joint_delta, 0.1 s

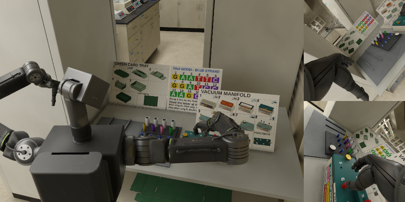R joints 55 100 -72 103 126 -38 -51, 430 -447 922, 12 7 -99, 82 55 14, 33, tips 13 20 104, 20 65 106, 5 66 105, -8 34 56, -18 32 50. L joints 145 68 -107 126 106 -75 35, 397 209 1173, 0 0 -100, -91 42 0, 81, tips 13 10 103, 18 -89 104, 3 -90 105, -11 -90 102, -24 -88 86. Torso joints 683. Base. Camera -674 -291 1780, 86 6 -50, 5 -100 -4

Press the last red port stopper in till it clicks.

R500499490497515506482539t499466497i500506500m500506500r500500500l500500500 L501495501498501500503500 T499 B500500500
